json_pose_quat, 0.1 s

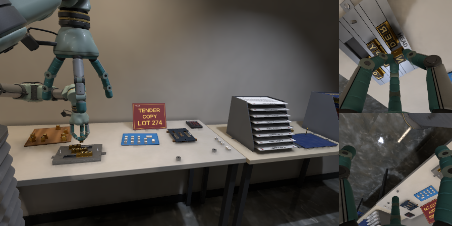R 421 -166 411, 0 0 -100, 0 100 0, 142, tips 0 -82 147, 71 41 147, -71 41 147. L 419 361 83, 1 10 -100, 16 98 10, 11, tips 0 23 149, 6 -6 146, -6 -6 145. Base. Camera 415 -653 519, 42 86 -29, 90 -43 6
{"right": {"position": [0.421, -0.166, 0.411], "rotation": [0.001, 0.000, -1.000, 0.000], "gripper": 0.142, "thumb": [0.000, -0.082, 0.147], "index": [0.071, 0.041, 0.147], "middle": [-0.071, 0.041, 0.147]}, "left": {"position": [0.419, 0.361, 0.083], "rotation": [0.003, 0.082, 0.995, 0.048], "gripper": 0.011, "thumb": [0.000, 0.023, 0.149], "index": [0.006, -0.006, 0.146], "middle": [-0.006, -0.006, 0.145]}, "base": [0.000, 0.000, 0.000]}

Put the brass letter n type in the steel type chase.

{"left": {"position": [0.423, 0.354, 0.080], "rotation": [0.004, 0.084, 0.995, 0.048], "gripper": 0.000, "thumb": [0.000, -0.004, 0.135], "index": [-0.005, 0.012, 0.135], "middle": [0.005, 0.012, 0.134]}}
